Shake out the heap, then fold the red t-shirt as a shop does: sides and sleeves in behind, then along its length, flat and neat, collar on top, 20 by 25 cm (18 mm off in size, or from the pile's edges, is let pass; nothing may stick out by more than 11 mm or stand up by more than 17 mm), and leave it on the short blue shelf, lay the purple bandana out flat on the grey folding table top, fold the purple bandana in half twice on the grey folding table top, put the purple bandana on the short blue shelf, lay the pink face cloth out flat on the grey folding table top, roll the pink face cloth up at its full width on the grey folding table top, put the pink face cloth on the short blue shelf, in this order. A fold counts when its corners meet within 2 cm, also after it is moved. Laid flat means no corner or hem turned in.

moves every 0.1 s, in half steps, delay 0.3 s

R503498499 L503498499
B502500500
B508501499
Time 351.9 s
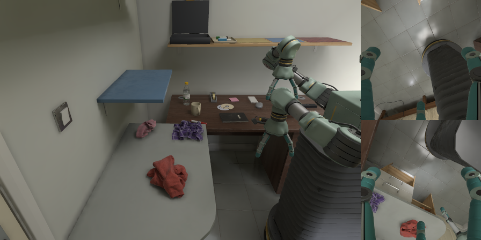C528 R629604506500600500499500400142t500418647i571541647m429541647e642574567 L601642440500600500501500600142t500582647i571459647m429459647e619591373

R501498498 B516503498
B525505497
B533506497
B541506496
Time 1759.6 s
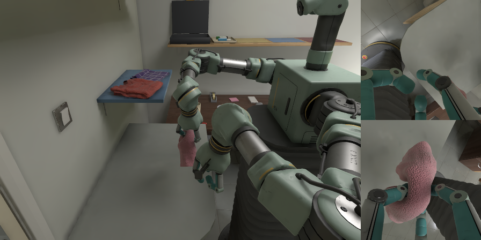C528 R513619436511592536599491492026t500475647i516511647m483510647e522553482 L516617372476595519403475503010t500500646i516490608m483490608e552565294

hold
hold
hold
hold
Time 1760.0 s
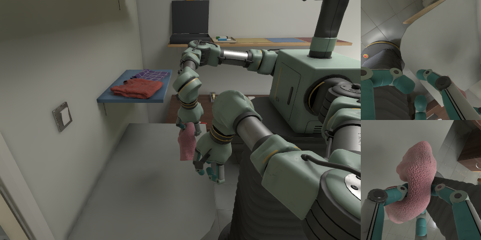C528 R513612436511592537599492492026t500475647i516511647m483510647e522545482 L516610372476595519403475503010t500500646i516490608m483490608e552557294

R503494504
hold
hold
hold
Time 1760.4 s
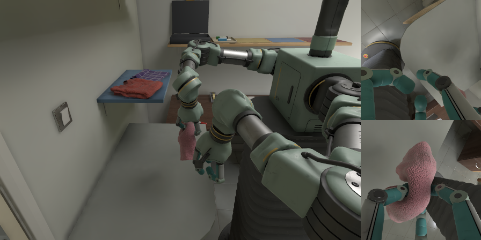C528 R513612436511592537599491492026t500475647i516511647m483510647e522545482 L516610372476595519403475503010t500500646i516490608m483490608e552556294

hold
hold
hold
B500496501
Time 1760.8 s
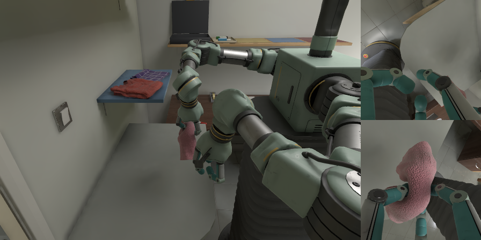C528 R513612436511592537599491492026t500475647i516511647m483510647e522545482 L516610372476595519403475503010t500500646i516490608m483490608e552556294

B499488504
B498476508
B497464511
B496452514
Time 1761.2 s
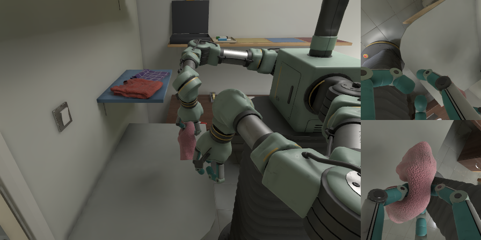C528 R513612436511592537599491492026t500475647i516511647m483510647e522545482 L516610372476595519403475503010t500500646i516490608m483490608e552556294

B495443517
B495437519
B494432520
B494430521
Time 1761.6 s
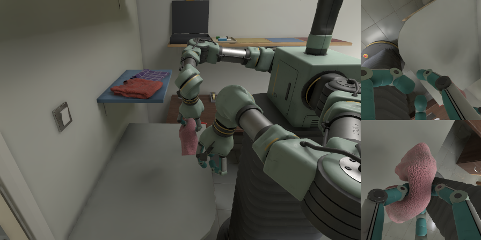C528 R515612445510592537600491495026t500476647i516511647m483510647e523545494 L520610381475595519403475501010t500500646i516490608m483490608e557556306

B494429522
B495431522
B495435520
B496441518
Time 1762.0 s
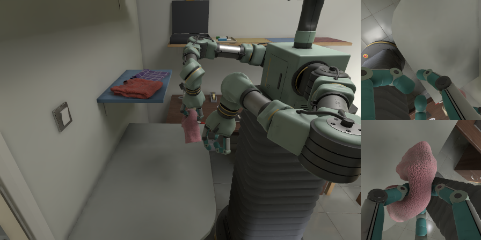C528 R518612467508593537600491500026t500476647i516511647m483510647e523545514 L526609404474595517403475495010t500500646i516490608m483490608e568556329

B496449515
B497458513
B497470509
B498482506
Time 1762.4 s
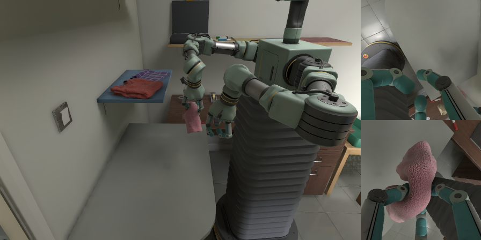C528 R519612488506593537599491506026t500476647i516511647m483510647e522545534 L532609425473595516404474490010t500500646i516490608m483490608e578556352

hold
hold
hold
hold
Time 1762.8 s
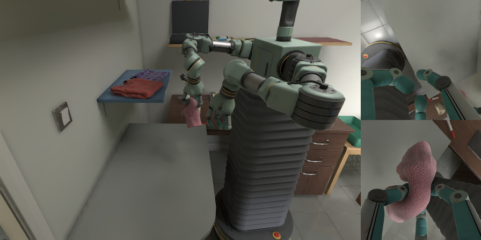C528 R519612499505593537599491509026t500476647i516511647m483510647e521545545 L533609436473595514404475487010t500500646i516490608m483490608e583556364

hold
hold
hold
hold
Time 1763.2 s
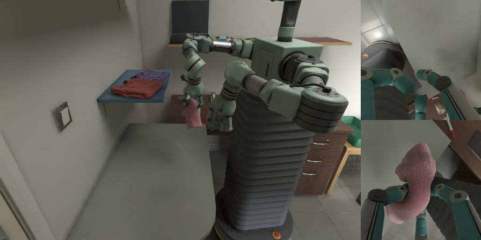C528 R520612497504592538599491509026t500476647i516511647m483510647e521545545 L534610434473595515404475487010t500500646i516490608m483490608e583556364

hold
R503498499 L503498499
hold
hold
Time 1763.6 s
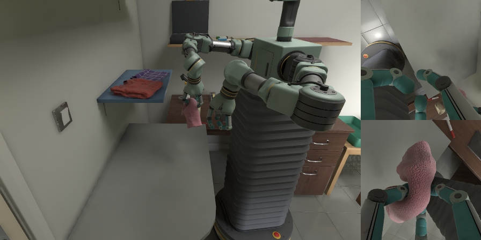C528 R519612498505593538599491509026t500476647i516511647m483510647e521545545 L534609436473595515404475487010t500500646i516490608m483490608e582556365

hold
hold
hold
hold
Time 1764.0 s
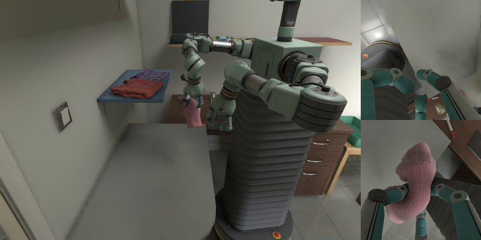C528 R519612498504592538599491509026t500476647i516511647m483510647e521545545 L534610435473595515404475487010t500500646i516490608m483490608e582556365

hold
hold
hold
hold
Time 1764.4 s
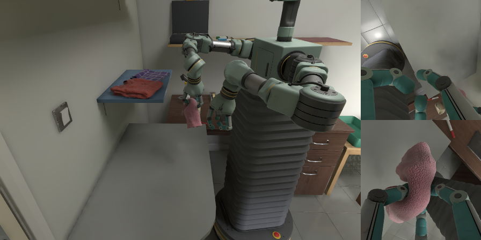C528 R519612498505592538599491509026t500476647i516511647m483510647e521545545 L534609436473595515404475487010t500500646i516490608m483490608e582556365

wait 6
R503482506
R504464514500498500500
R505440521502496501500
R507424529502494501500
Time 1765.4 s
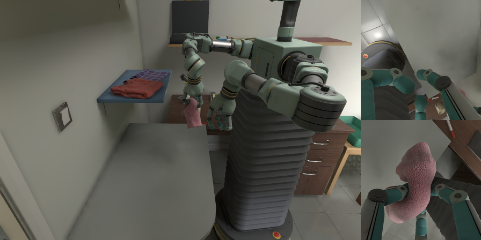C528 R519612498505592538599491509026t500476647i516511647m483510647e521545545 L534609435473595515404475487010t500500646i516490608m483490608e582556365

R506414535502492501500
R506412540503492499500
R505412546503492499500
R505416549503492499500
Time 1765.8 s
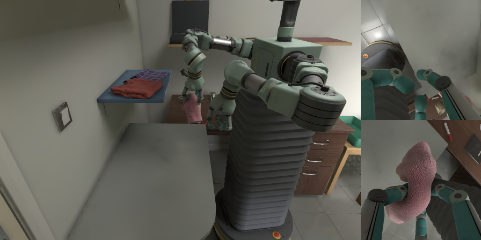C528 R520604500503592539599492511026t500476647i516511647m483510647e522539547 L534610435473595515404475487010t500500646i516490608m483490608e582556365

R504420555504492502500
R506424560504490500500
R504432568504488500500
R503440574503484499500
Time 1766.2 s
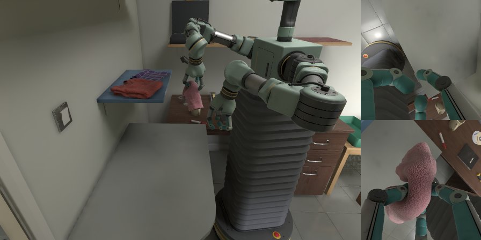C528 R520590507502592540598491516026t500476647i516511647m483510647e525527554 L534609435473595515404475487010t500500646i516490608m483490608e582556365

R500450580502480501500
R495456584504476502500
R491460588504476502500e531470576
R486464588504476502500
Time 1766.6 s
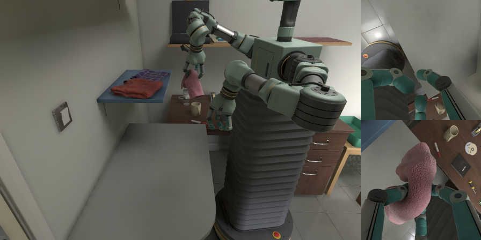C528 R521579516499591541597491521026t500476647i516511647m483510647e530516563 L534609435473595515404475487010t500500646i516490608m483490608e582556365

R483468589502478501500
R481470590502478501500
R478472591502478501500
R478476591504478502500
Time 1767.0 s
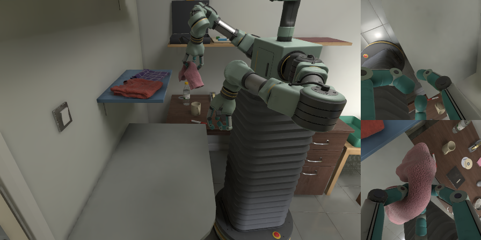C528 R519572530493590542594492533026t500476647i516510647m483510647e535510576 L534609435473595515404475487010t500500646i516490608m483490608e582556365

R476478590504480502500
R475480591504480502500
R473484590502480501500
R473488590502478501500
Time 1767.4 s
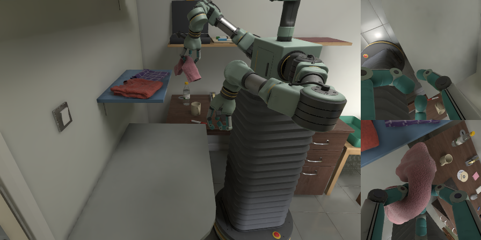C528 R515567547486590542588492547026t500476647i516510647m483510647e543507590 L534609435473595515404475487010t500500646i516490608m483490608e583556365

R472490589502478501500
R472492589501476503500
R472494589501474503500
R473496590502474501500
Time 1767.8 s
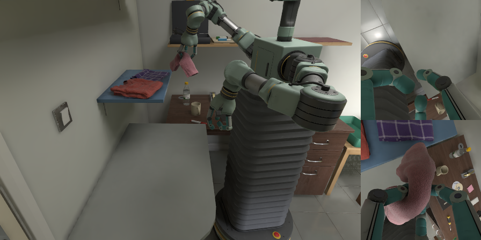C528 R511565560482589541583492555026t500476647i516510647m483510647e550507602 L534609435473595515404475487010t500500646i516490608m483490608e583556365

R471496591500474500500
R471498591500474500500
R469498590500474500500
R468498587500476500500
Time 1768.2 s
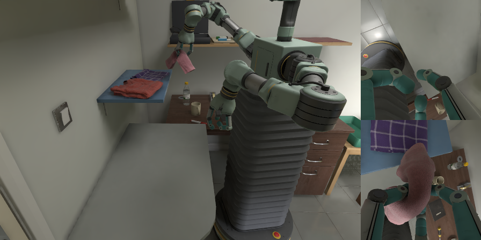C528 R505564576474589538573492568026t500476647i516510647m483510647e558510613 L534609436473595515404475487010t500500646i516490608m483490608e583556365

R466498587500476500500
R464496587500476500500
R460496585500474500500
R458496582500472500500
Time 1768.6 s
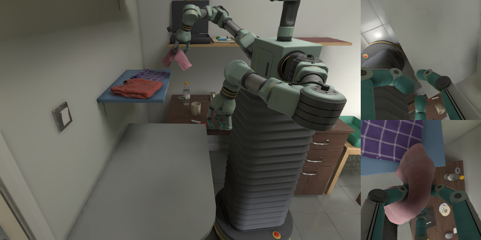C528 R500564590470589534563492577026t500476647i516510647m483510647e566515623 L534609436473595515404475487010t500500646i516490608m483490608e582556365

R455498574500472500500
R452498567502472501500
R448498558500474500500
R441496550500476500500
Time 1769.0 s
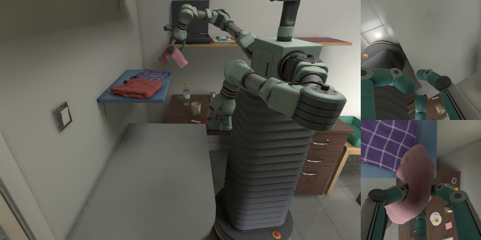C528 R492564606466590528550492587026t500476647i516510647m483510647e570521629 L534609436473595515404475487010t500500646i516490608m483490608e582556365

R433498543499478497500
R424502536500482496500
R417506532500486496500
R413508526500488496500
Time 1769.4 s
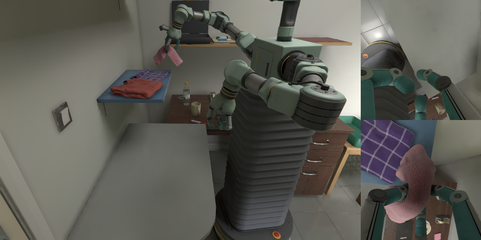C528 R483564617462590522535492593026t500476647i516510647m483510647e570524630 L534609436473595515404475487010t500500646i516490608m483490608e582556365

R413510521500488496500
R415510518500488496500
R427508513499490497500
R444506506499492497500
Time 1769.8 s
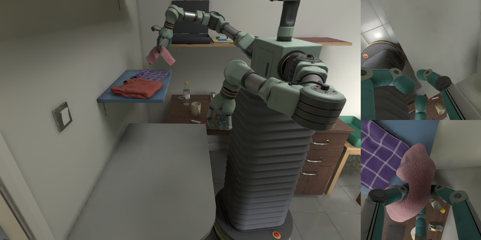C528 R469565623463591518526491596026t500476647i516510647m483510647e560524624 L534609436473595515404475487010t500500646i516490608m483490608e582556365

R469500503
R488498500
hold
hold
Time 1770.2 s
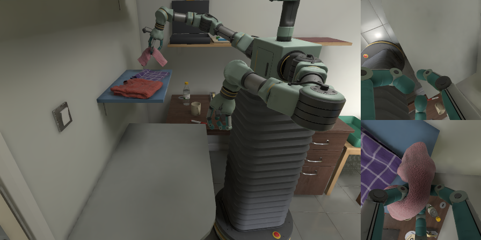C528 R455568625465592515520491598026t500476647i516510647m483510647e546526612 L534609436473595515404475487010t500500646i516490608m483490608e582556365

hold
hold
hold
hold
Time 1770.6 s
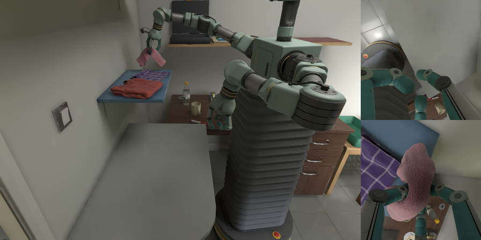C528 R453568625465593515519491598026t500476647i516510647m483510647e544526609 L534609436473595515404475487010t500500646i516490608m483490608e583556365

R506496494
hold
hold
hold
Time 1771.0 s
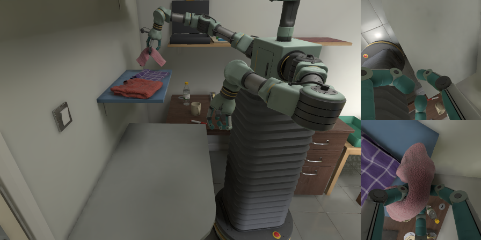C528 R453568625465592515519491598026t500476647i516510647m483510647e544526609 L534609436473595515404475487010t500500646i516490608m483490608e583556365

hold
hold
hold
hold
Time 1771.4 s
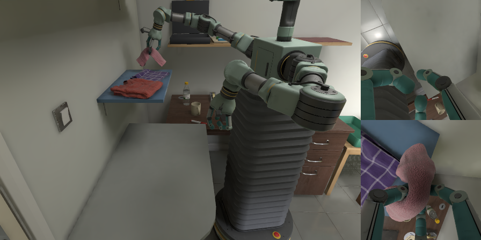C528 R454568625465592515519491598026t500476647i516510647m483510647e544526610 L534609436473595515404475487010t500500646i516490608m483490608e583556365

hold
hold
hold
hold
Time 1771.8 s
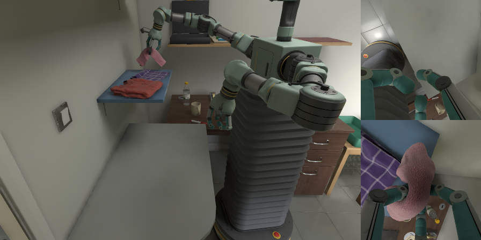C528 R454568625465592515519491598026t500476647i516510647m483510647e544526609 L534609436473595515404475487010t500500646i516490608m483490608e583556365

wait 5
R502500501500502500500
R501504503
R497508505500506500500
R494510506502508501500
R494512506501510503500
R494516506500510500500
R496516507500510500500
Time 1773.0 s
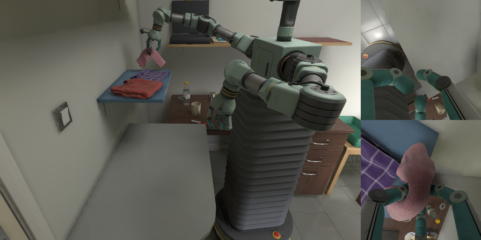C528 R453569626465592516521491597026t500476647i516510647m483510647e543527609 L534609436473595515404475487010t500500646i516490608m483490608e583556365

R496516507500510500500
R497516505502510501500
R498518504502512501500
R499518502
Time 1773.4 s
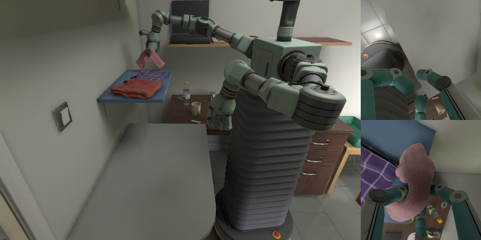C528 R451572627466592518527491596026t500476647i516510647m483510647e541529607 L534609436473595515404475487010t500500646i516490608m483490608e583556365

R500518500
R502518501
R502518501
R502520501499500502500
